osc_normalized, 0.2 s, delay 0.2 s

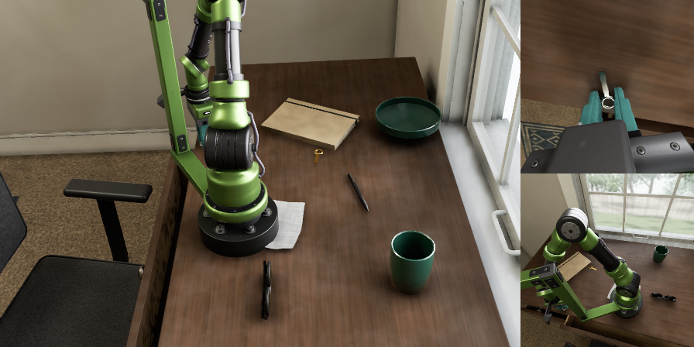R 74 330 12, 0 0 -100, -12 -99 0, 21. Camera -398 -963 950, 34 71 -61, 88 -47 -7

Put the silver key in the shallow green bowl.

[0.018, -0.008, 0.135, 0.000, 0.000, 0.000, 1.00]
